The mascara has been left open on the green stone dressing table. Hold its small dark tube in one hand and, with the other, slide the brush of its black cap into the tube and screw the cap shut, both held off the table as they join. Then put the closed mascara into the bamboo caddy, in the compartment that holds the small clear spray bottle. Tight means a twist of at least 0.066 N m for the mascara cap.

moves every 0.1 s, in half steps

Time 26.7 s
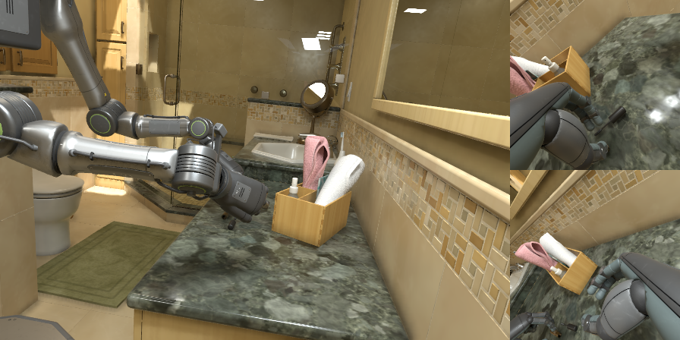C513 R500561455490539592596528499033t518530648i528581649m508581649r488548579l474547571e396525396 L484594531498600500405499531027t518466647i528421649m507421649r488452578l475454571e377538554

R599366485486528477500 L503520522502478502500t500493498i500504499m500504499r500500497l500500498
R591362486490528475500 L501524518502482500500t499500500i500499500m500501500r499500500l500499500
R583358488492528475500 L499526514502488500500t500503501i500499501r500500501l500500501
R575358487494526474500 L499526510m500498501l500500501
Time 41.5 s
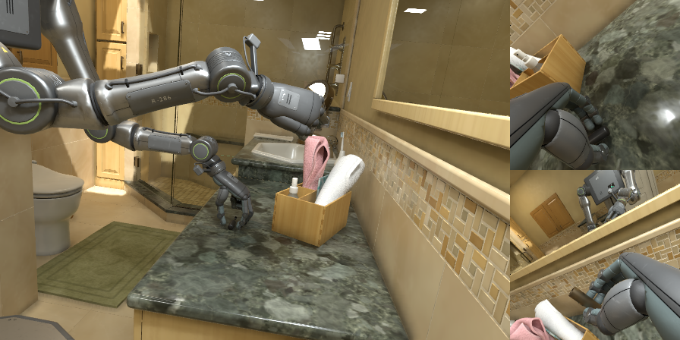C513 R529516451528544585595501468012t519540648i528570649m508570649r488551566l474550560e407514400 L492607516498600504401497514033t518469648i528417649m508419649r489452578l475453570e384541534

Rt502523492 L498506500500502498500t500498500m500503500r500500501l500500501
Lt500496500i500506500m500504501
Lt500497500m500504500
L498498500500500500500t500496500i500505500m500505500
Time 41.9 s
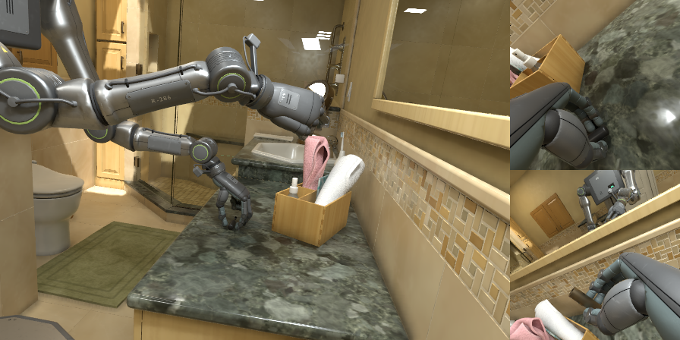C513 R529516451528544585595501468012t518540648i528570649m508570649r488551566l474550560e407514400 L492607516499600504401498515023t518464648i528423650m508424649r489452579l474453571e384541534

Lt500496500i500506500m500505500
Lt500496500i500506500m500505500
Lt500496500i500506500m500505500
Lt499500500i500502500m500501500
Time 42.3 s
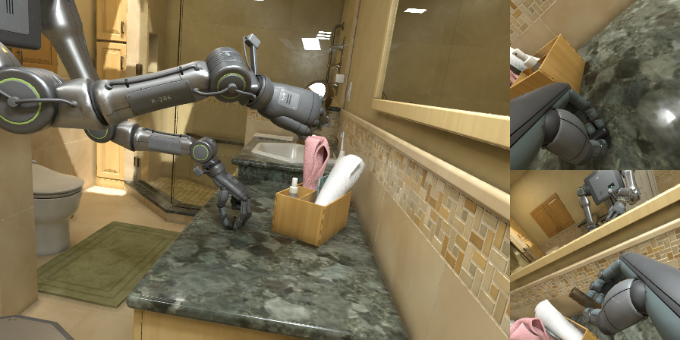C513 R529516450528544585595501468012t518540648i528570649m508570649r488551566l474550560e407514400 L492607516498600503401498515016t518462649i528428650m508429650r489452579l474453571e384541534

Lt500493498i499504498m500503498r499500498l501500499
Lt501487496i499506497m499505497r500500496l501500497
Lt502483494i499508497m499507496
Lm499507497r500500496l501500497
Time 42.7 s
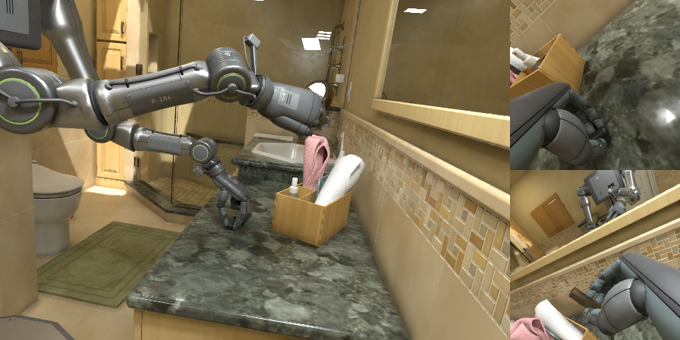C513 R529516451528544585595501468012t518540648i528570649m508570649r488551566l474550560e407514400 L492608516498600504401498515014t518461648i528428649m507429649r489453576l475453569e384541534

Lt501484495r500500496l501499497
hold
L498496498r500500497l500500497
L498490498r500499497l500500497
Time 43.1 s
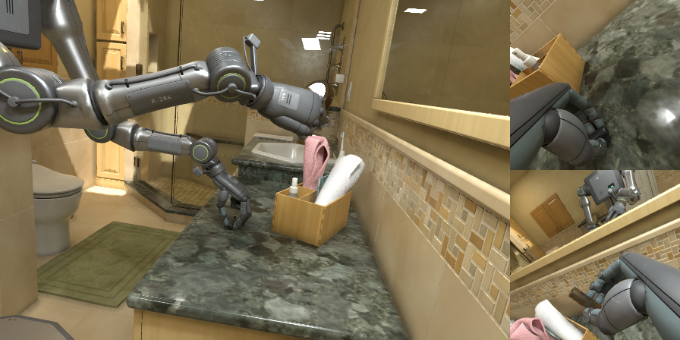C513 R529516451528544585595501468012t518540648i528570649m508570649r488551566l474550560e407514400 L492608516498600504401498515014t518461648i528428649m507429649r489453571l475453565e384541534

L500476498
L502456496498498498500r499499497l500499497
L515430489492492495500
L532404474483482491500
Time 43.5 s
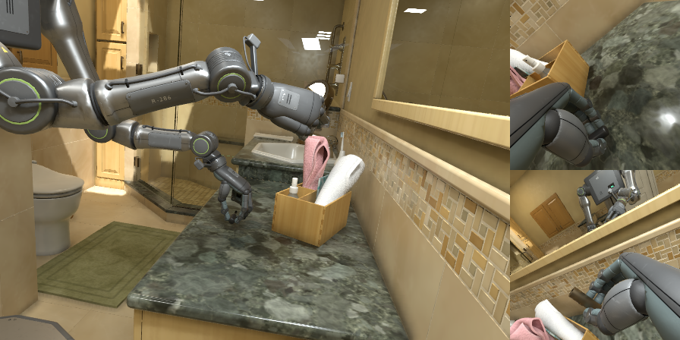C513 R529516451528544585595501469012t518540648i528570649m508570649r488551566l474550560e407514400 L493600515500600501401500513014t518461648i528428649m507429649r488452568l474452562e384541534

L551384457473472486500r500498499l500499499
Ri499488496 L564374446465464482500
L568370438457460481500
L568370436453458479500r499498499
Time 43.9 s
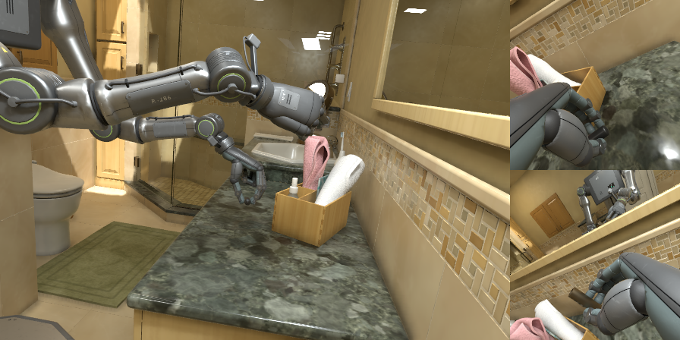C513 R529516450528544585595501468012t518540648i529570649m508570649r488551566l474550560e406514400 L502583507509599486400508495014t518461648i528428649m507429649r488450567l474451561e388539533

L567368434449458479500
L564368436445460478500
L562366438443462478500
L558366440441464478500
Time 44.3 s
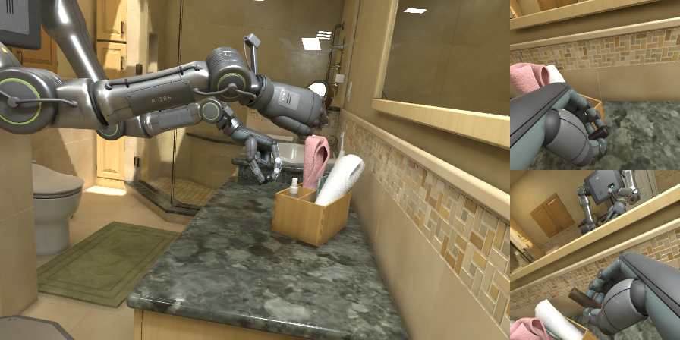C513 R529516450528544585595501468012t518540648i529570649m508570649r488551566l474550560e406514400 L514562496527589462406515469014t518461648i528428649m507429649r488449567l474451561e393537530

L554368439439466478500
L548366441437468480500
L544366445437470480500
L540364449435474482500
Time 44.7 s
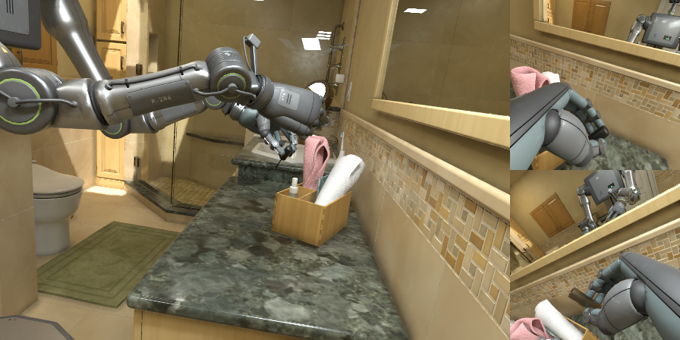C513 R529516450528544585595501468012t518540648i529570649m508570649r488551566l474550560e406514400 L525537485547564439417509446014t518461648i528429649m507429649r488449567l474451561e398535525

L533366450435476482500
L529368452433478481500
L523370453431482483500
L521370455431484483500
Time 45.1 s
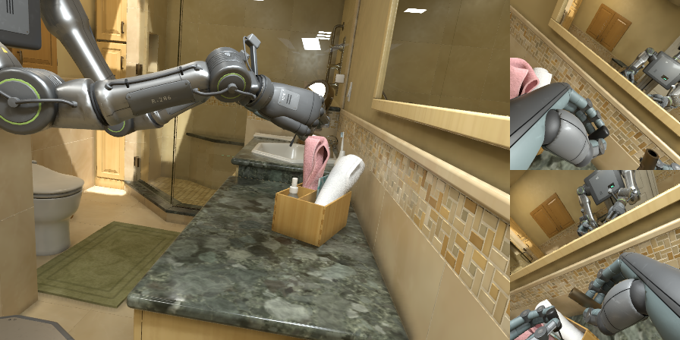C513 R529516450528544585595501468012t518540648i529570649m508570649r488551566l474550560e406514400 L531514476560533427424495435014t518461648i528429649m507429649r488449567l474451561e403533520

L515376459433486483500
L511382463435490486500
L504398466441492488500
L500414472447496488500
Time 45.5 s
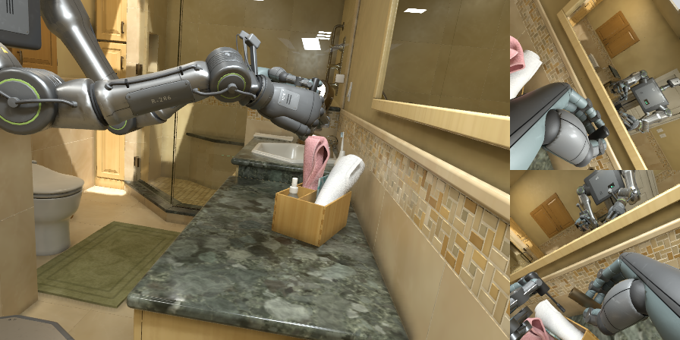C513 R529516450528544585595501468012t518540648i529570649m508570649r488551566l474550560e406514400 L533497471565505425427479435014t518461648i528429649m507429649r488449567l474451561e406530515

L498434474456498491500
L495454478464498492500
L495472482474500494500
L495488488
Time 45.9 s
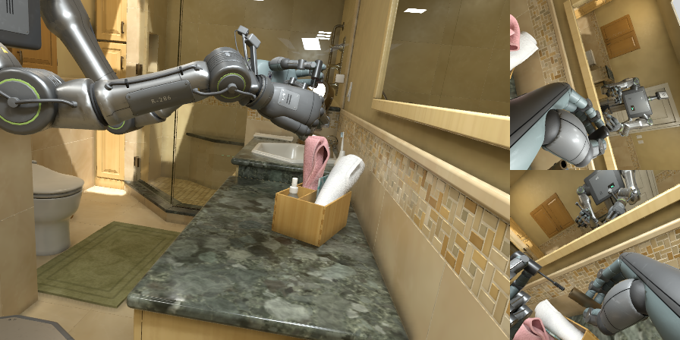C513 R529516450528544585595501468012t518540648i529570649m508570649r488551566l474550560e406514400 L533487467566484427426468440014t518461648i528429649m507429649r488449567l474451561e407529511

L495496492492500497500
hold
hold
L498498498500500500500
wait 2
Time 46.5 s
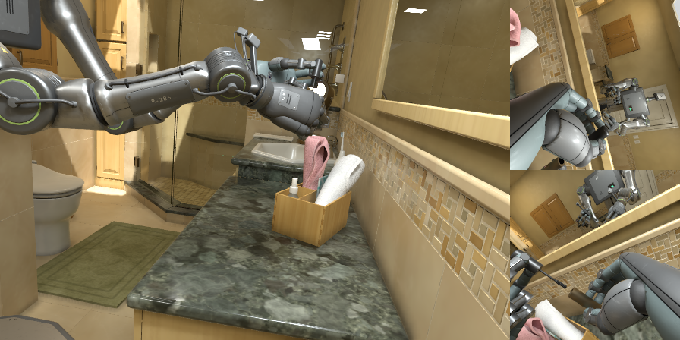C513 R529516450528544585595501468012t518540648i529570649m508570649r488551566l474550560e406514400 L533487466566482427426467441014t518461648i528429649m507429649r488449567l474451561e406530510

L496498500
L494500502498498498500
L492502503496498496500
Rt503524491m499491497 L492506499
L492510497
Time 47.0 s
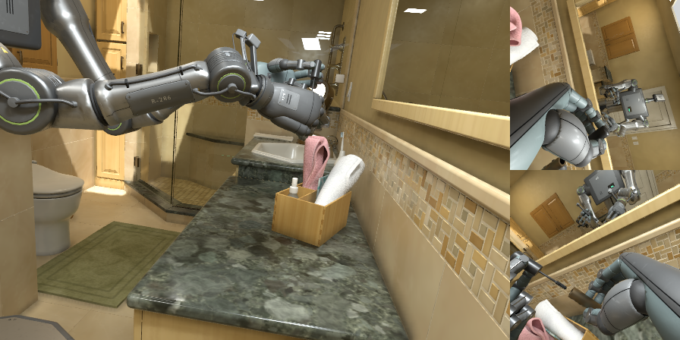C513 R529516450528544585595501468012t519540648i529570649m508570649r488551566l474550560e406514400 L533487467566481428426468441014t518461648i528429649m507429649r488449567l474451561e405530510

L494510494
L494510494
L494510494
L494510494
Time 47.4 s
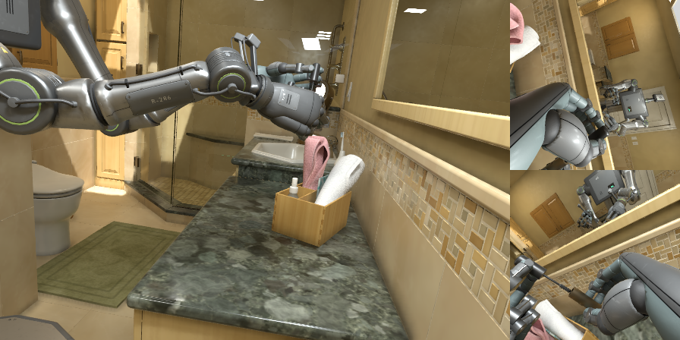C513 R529516450528544585595501468012t519540648i529570649m508570649r488551566l474550560e406514400 L532489466566480428426468441014t518461648i528429649m507429649r488449567l474451561e404531509

L495512492t502484495i498509497
L497512492
L497512492
L496512494
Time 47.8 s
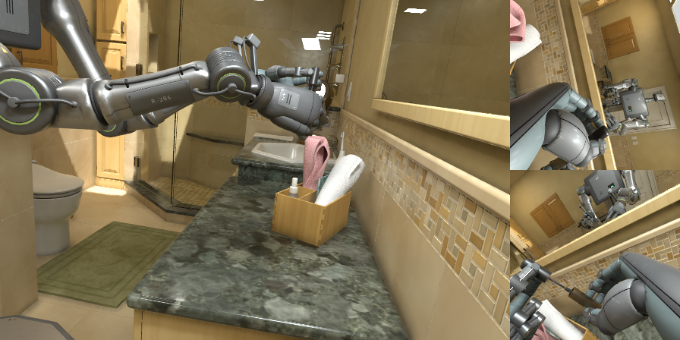C513 R529516450528544585595501468012t519540648i529570649m508570649r488551566l474550560e406514400 L532492465566480428426468441014t518461647i528429649m507429649r488449567l474451561e402532507

L494512494
L494512494
L494512494
L494510494
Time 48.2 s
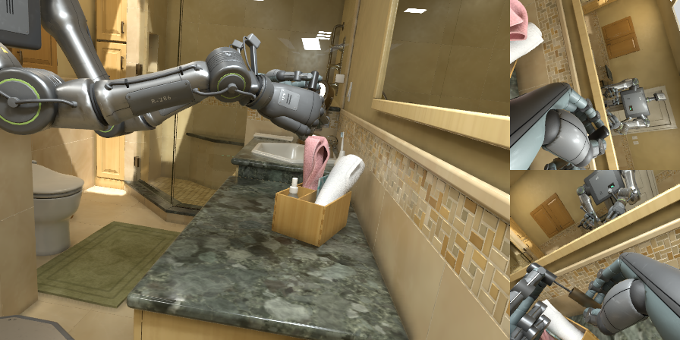C513 R529516450528544585595501468012t519540648i529570649m508570649r488551566l474550560e406514400 L532494464566480428426468441014t518461647i528429649m507429649r488449567l474451561e401532507

L496510494
L496510494
L496512494
L494512494
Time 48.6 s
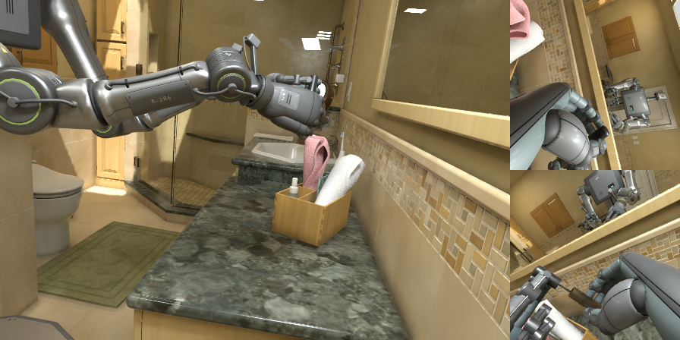C513 R529516450528544585595501468012t519540648i529570649m508570649r488551566l474550560e406514400 L531496463566480428426468441014t518461647i528429649m507429649r488449567l474451561e400533506

L494512494
L495510492
L495510492
L494510494
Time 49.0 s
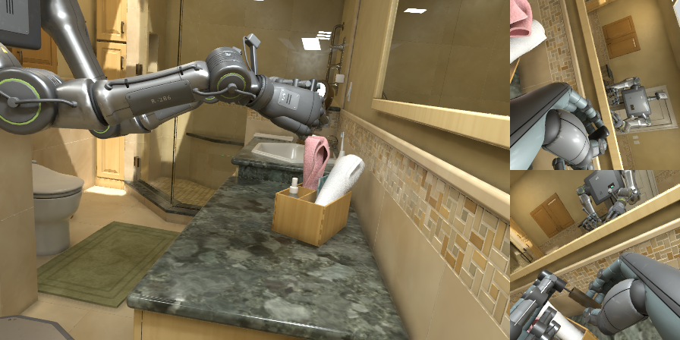C513 R529516450528544585595501468012t519540648i529570649m508570649r488551566l474550560e406514400 L531498462566480428426468441014t518461647i528429649m507429649r488449567l474451561e399533505

L496512494
L496512494
L496512494
hold
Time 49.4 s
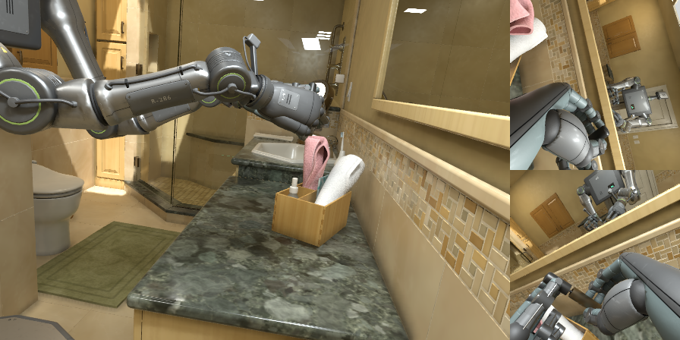C513 R529516450528544585595501468012t518540648i529570649m508570649r488551566l474550560e406514400 L531501461566480428426468441014t518461647i528429649m507429649r488449567l474451561e398533504

hold
hold
L498500500500506498500
L500500500498512496500
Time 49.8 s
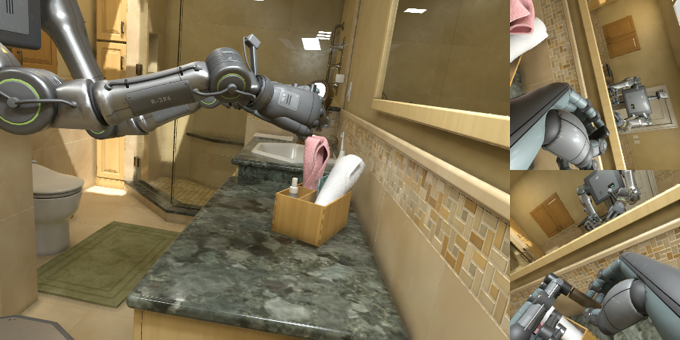C513 R529517450528544585595501468012t518540648i529570649m508571649r488551566l474550560e406514400 L531501461566480428426468441014t518461648i528429649m507429649r488449567l474451561e398534504

L502502502499518492500
L502502502497524490500
L502502504497526490500
L502502504497524490500
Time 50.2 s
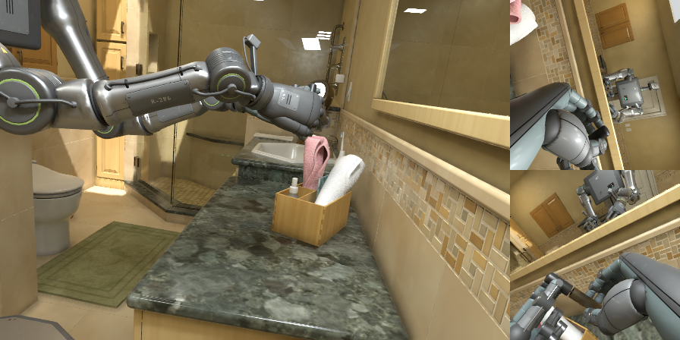C513 R529517450528544585595501468012t518540648i529570649m508570649r488551566l474550560e406514400 L531501460558476422419470449014t518461648i528429649m507429649r488449567l474451561e400533510

L502502504497522492500
L502502502499522492500
Rt505524492i497488496m499490496 L502500502499520492500
L502500502499518492500
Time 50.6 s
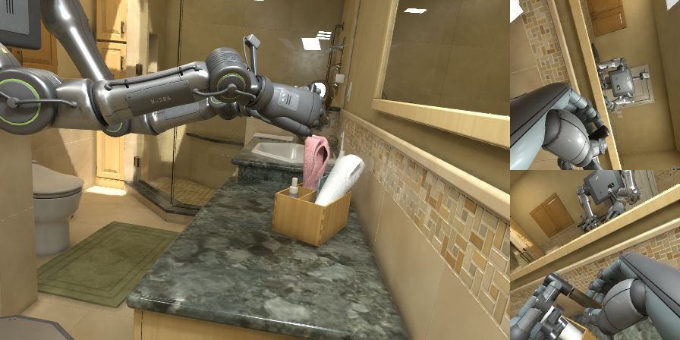C513 R529517450528544585595501468012t518540648i529570649m508570649r488551566l474550560e406514400 L531501461545472415411474462014t518461648i528429649m507429649r488449567l474451561e403532516

L500498502498512494500t501486496i499507498m500506498
L498498500500508496500t500494498i499503499m500502499
L496498500500504496500t500501500i499500500m500499500
L496498498i500499500
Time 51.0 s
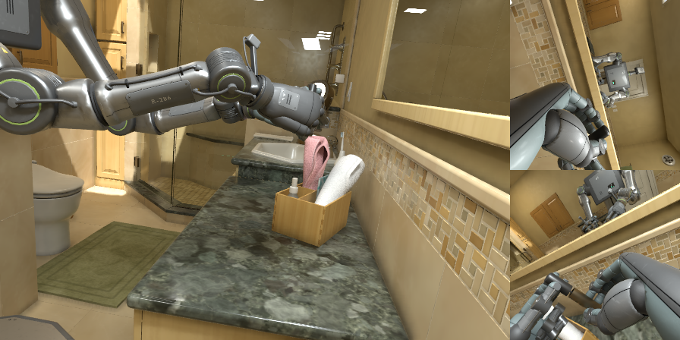C513 R529516450528544585595501468012t518540648i528570649m507570649r488551566l474550560e406514400 L531501461539470413409477467016t519462648i528428649m507428649r488449567l474451561e405531518

L496498498502500496500m500499500
L496496498504498498500t499501500i500499500m500499500
L496494498508498501500t499502500i500498500m500498500
L494490498514498507500t499506500i500494500m500494500r500501502l500501502
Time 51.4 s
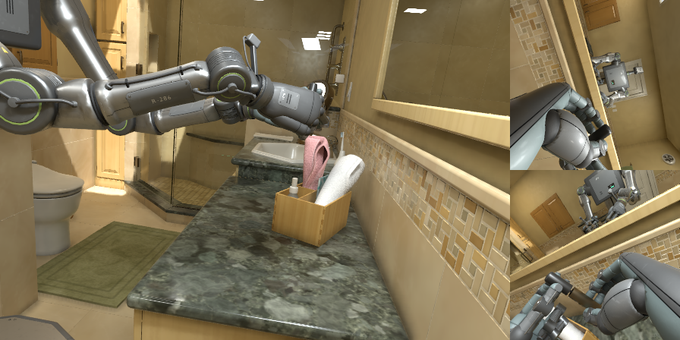C513 R529516451528544585595501469012t519540648i528570649m507570649r488551566l474550560e406514400 L531502461539472413408478466020t518463648i528426649m507426649r488449567l474451561e405531518

L494488500521498511500t500505500r501503504l500501504
L496486500529498516500t500503500r501504505
L496484500539496523500m500498500r500501507l501502506
L498480500548496529500r500500505
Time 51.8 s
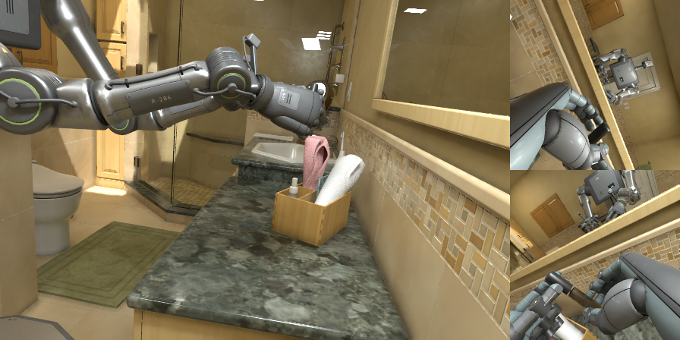C513 R529516450528544585595501469012t519540648i528570649m507570649r488551566l474550560e406514400 L531501461542487410411476462030t518468648i528420649m507421649r488452573l474452566e406530519

L498478502556494536500r500500503l500500503
L500476502559494540500r500500502l501500502
L500476500561494544500r500500503l501500502
L502476498561496548500
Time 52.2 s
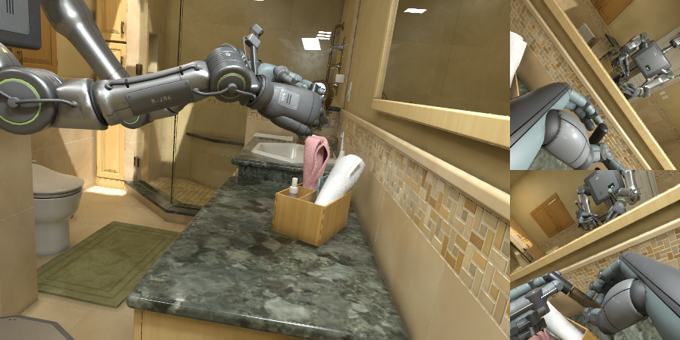C513 R529516450528544585595501468012t519540648i528570649m507570649r488551566l474550560e406514400 L531500461543520412417472453030t518468648i528420649m507420649r488452576l475453569e415524518

L502476494561498550500l500500501
L503478492563500554500
L503478490562502558500
L505478488560502562500
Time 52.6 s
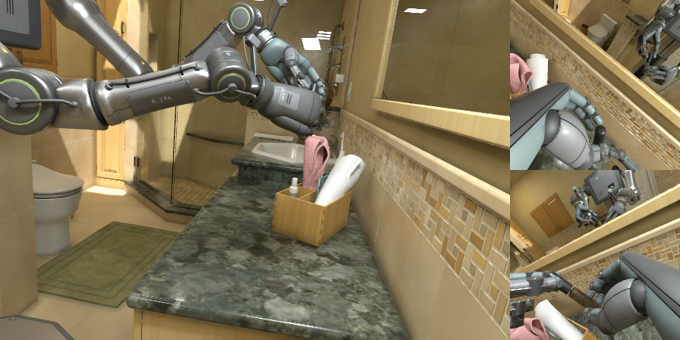C513 R529516450528544585595501468012t519540648i528570649m507570649r488551566l474550560e406514400 L532499461531562428428467439030t518468648i528420649m507420649r488452578l475453571e431507510

L505478488558504564500
Rt503524491 L505480488550504559500
L503484492543504553500
L502488494535502544500
